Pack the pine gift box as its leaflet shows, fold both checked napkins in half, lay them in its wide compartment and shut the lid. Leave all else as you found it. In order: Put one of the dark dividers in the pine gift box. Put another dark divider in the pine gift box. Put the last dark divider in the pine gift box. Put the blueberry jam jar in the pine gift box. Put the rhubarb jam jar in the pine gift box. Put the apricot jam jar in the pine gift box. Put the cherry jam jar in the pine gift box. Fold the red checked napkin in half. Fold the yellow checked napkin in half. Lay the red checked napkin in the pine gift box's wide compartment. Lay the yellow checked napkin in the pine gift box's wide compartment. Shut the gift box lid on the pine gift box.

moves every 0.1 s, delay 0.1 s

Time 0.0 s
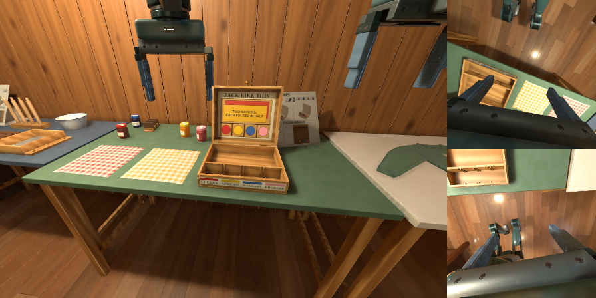C527 R564508320500600501600500503110e595483258 L477517339499600500400499498110e437483279

hold
R500498500 L500498500
R500492500e500492500 L500492500e500492500
R500483500e500483500 L500484500e500483500
R500476500e499477500 L500476500e501478500
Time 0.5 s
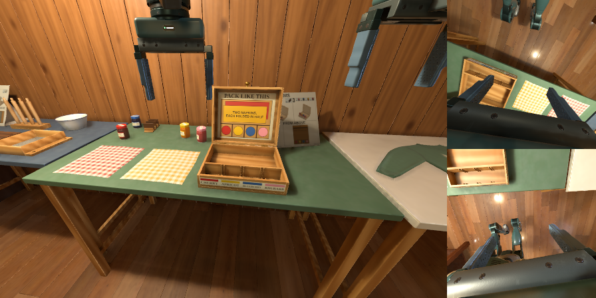C527 R564507320500600501600500503110e595484258 L477516339499600500400499498110e437484279

R500474500e498477501 L500473500e502478501
R500475500e499477501 L500474500e502478501
R500477500e499478500 L500477500e501478500
R500479500e500479500 L500480500e500479500
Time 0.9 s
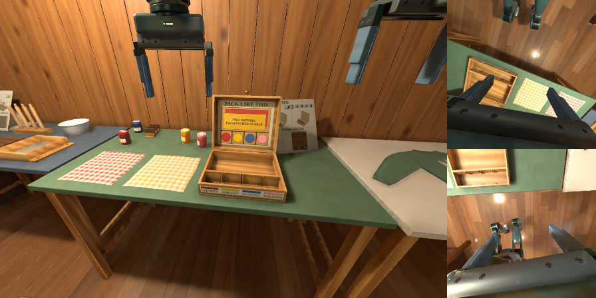C527 R564506320500600501600500503110e594482258 L477515339499600500400499498110e438483279

R500479500e500479500 L500480500e500479500
R500480500e501479500 L500480500e499479500
R500480500e501479500 L500479500e499478500
R500483500e503479499 L500483500e498478500
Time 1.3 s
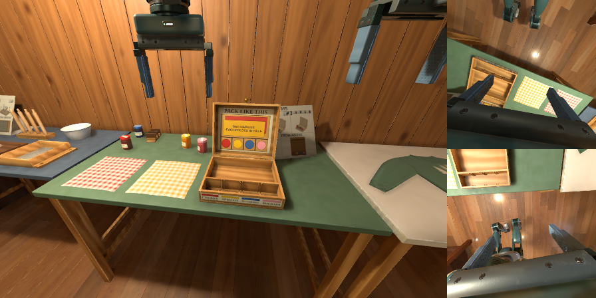C527 R564506320500600501600500503110e594484258 L477515339499600500400499498110e438484279

R500490500e503485499 L500490500e497484500
L500497500e498493500
hold
hold
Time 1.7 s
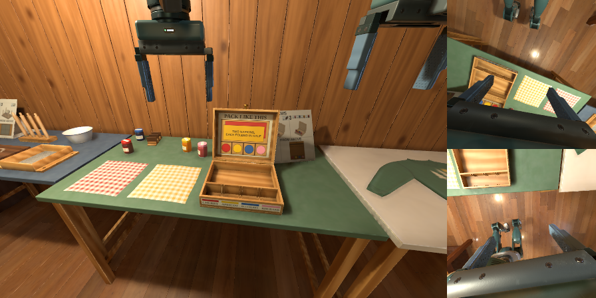C527 R564508320500600501600500503110e595483258 L477517339499600500400499498110e437483279

hold
R501501499500501500460 L498500499500499500460
R510510497500504500460e512508497 L487505498500496500460e484501499
R520521494500508500460e523514492 L474510496500491500460e469500495
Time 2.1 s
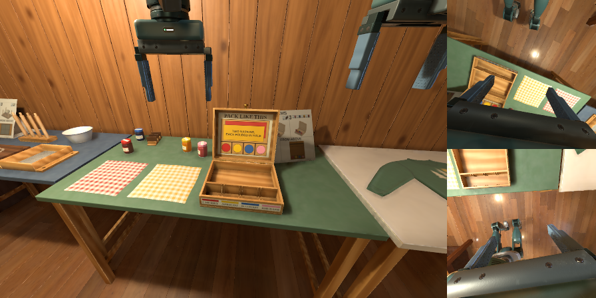C527 R566509319500600501600500500096e597484257 L475517338499600500400499495099e434483279

R529531491500513500460 L460515493500487500460
R535537489500517500460 L452518491500484500460e452503487
R539540487500518500460 L448520490500482500460e450508487
R539541488499518500466 L447521491499482500460e450514488
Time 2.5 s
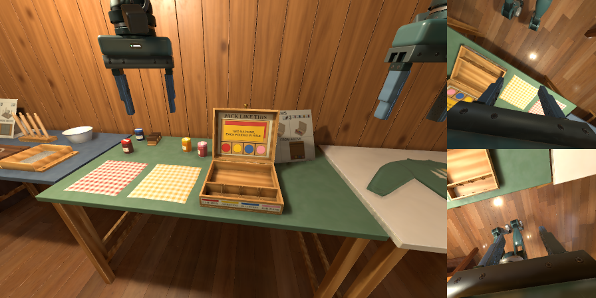C527 R580524315500600501598500479070e610493250 L456525336499600501404500474063e415485274

R539541488499518500500 L447521491499482500468e452518488
R539541488500518500500 L447521490500482500500e454521487
R539541488500518500500e525534480 L447520490500482500500
R539541488499519500500e519528478 L448519490500482500500e461523484
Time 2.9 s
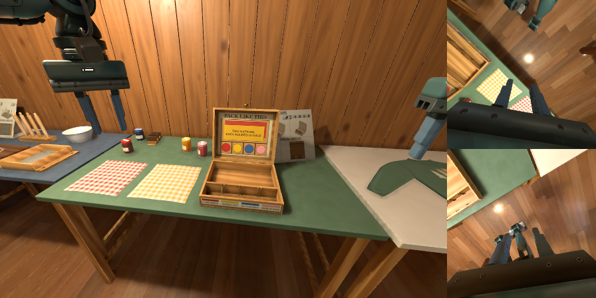C527 R596541310500600501589501454037e622507242 L434533332500600500414500450031e396492268

R539541488499519499500e514524476 L448520489499482500500
R539541488500518499500e511523476 L448522489499481500500e466527483
R537541488500518499500e507515476 L449521488500480501500e468528482
R534541488499519500500e503509479 L450522488500480501500
